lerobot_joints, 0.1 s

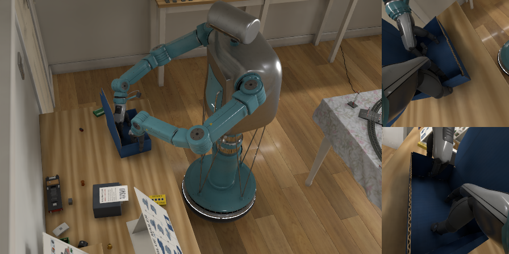R joints 65 15 -66 57 84 -55 -26, 566 -31 16, -18 12 -98, 54 84 0, 46, tips 18 5 124, 16 89 125, 6 43 73. L joints 76 28 -84 79 77 -63 -19, 523 113 34, -9 28 -96, -36 89 29, 6, tips 13 -34 124, 16 -65 124, 6 -45 68. Torso joints 298. Base. Camera 744 1349 1453, -25 -66 -71, -96 29 7
{"right_j1.pos": 65.1, "right_j2.pos": 15.3, "right_j3.pos": -66.0, "right_j4.pos": 56.9, "right_j5.pos": 83.7, "right_j6.pos": -54.8, "right_j7.pos": -26.5, "right_grip.pos": 48, "right_thumb_x.pos": 17.7, "right_thumb_y.pos": 5.0, "right_thumb_z.pos": 124.0, "right_index_x.pos": 16.3, "right_index_y.pos": 88.9, "right_index_z.pos": 124.9, "right_middle_x.pos": 6.2, "right_middle_y.pos": 43.4, "right_middle_z.pos": 73.5, "left_j1.pos": 75.6, "left_j2.pos": 27.8, "left_j3.pos": -83.7, "left_j4.pos": 79.3, "left_j5.pos": 77.3, "left_j6.pos": -63.1, "left_j7.pos": -18.6, "left_grip.pos": 6, "left_thumb_x.pos": 12.8, "left_thumb_y.pos": -33.5, "left_thumb_z.pos": 124.1, "left_index_x.pos": 16.0, "left_index_y.pos": -64.5, "left_index_z.pos": 123.9, "left_middle_x.pos": 6.5, "left_middle_y.pos": -44.6, "left_middle_z.pos": 67.9, "t1.pos": 298.3, "forward.pos": 0.0, "left.pos": 0.0, "turn_left.pos": 0.0}

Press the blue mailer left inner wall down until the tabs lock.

{"right_j1.pos": 63.2, "right_j2.pos": 15.1, "right_j3.pos": -65.7, "right_j4.pos": 55.3, "right_j5.pos": 84.2, "right_j6.pos": -53.3, "right_j7.pos": -29.1, "right_grip.pos": 46, "right_thumb_x.pos": 14.9, "right_thumb_y.pos": 7.2, "right_thumb_z.pos": 124.2, "right_index_x.pos": 15.2, "right_index_y.pos": 87.9, "right_index_z.pos": 125.1, "right_middle_x.pos": 6.3, "right_middle_y.pos": 43.4, "right_middle_z.pos": 73.6, "left_j1.pos": 75.5, "left_j2.pos": 27.7, "left_j3.pos": -83.4, "left_j4.pos": 78.2, "left_j5.pos": 77.8, "left_j6.pos": -63.0, "left_j7.pos": -19.4, "left_grip.pos": 0, "left_thumb_x.pos": 17.8, "left_thumb_y.pos": -62.6, "left_thumb_z.pos": 112.1, "left_index_x.pos": 19.0, "left_index_y.pos": -43.5, "left_index_z.pos": 115.9, "left_middle_x.pos": 6.5, "left_middle_y.pos": -44.6, "left_middle_z.pos": 65.9, "t1.pos": 297.3, "forward.pos": 0.0, "left.pos": 0.0, "turn_left.pos": 0.0}
